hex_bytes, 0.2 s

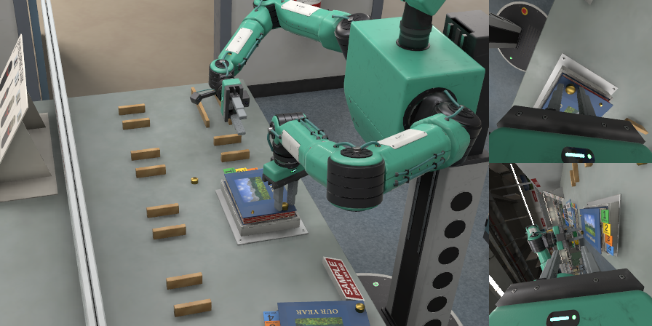R 21 1016 1665, 28 16 -95, -3 99 16, 44. L 129 1096 1436, 0 100 0, -80 0 -60, 29. Base. Camera 1170, 2 57 82, 100 -3 0

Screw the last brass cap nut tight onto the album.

8008008008008008009A38087FA7FD7E07F8287BD4800800800
